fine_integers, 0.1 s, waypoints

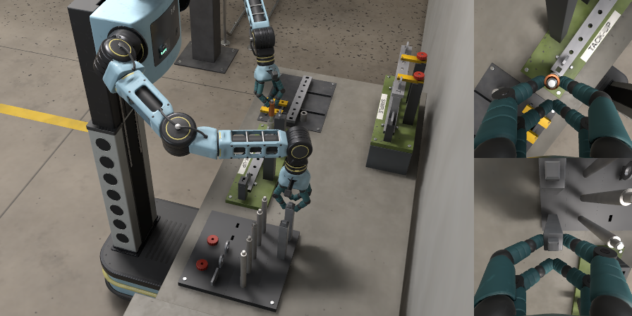R 590 -270 136, 0 0 -100, -100 -1 0, 17, tips 18 -16 129, 19 17 130, -19 5 126, -19 -5 126. L 401 175 126, 21 -27 -94, -81 -58 -2, 13, tips 18 13 130, 19 -16 131, -19 -5 128, -19 5 128. Base. Camera 779 -1359 1319, -23 70 -68, 95 31 0
59027,-26972,13575,22286,-22063,-1,1688,1846,-1614,12939,1857,1694,13001,-1857,479,12559,-1857,-480,12572,40141,17478,12580,26311,-13621,4725,1308,1839,1339,13046,1857,-1590,13123,-1857,-546,12767,-1857,507,12799,0,0,0

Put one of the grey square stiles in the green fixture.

59032,-26990,13563,22292,-22072,-34,220,1847,1256,11359,1857,-2504,10102,-1857,-2399,10461,-1857,2408,10375,40160,17482,10222,26267,-13502,4755,0,1839,-337,12284,1857,1338,11577,-1857,1058,11781,-1857,-1194,11799,6,29,-8
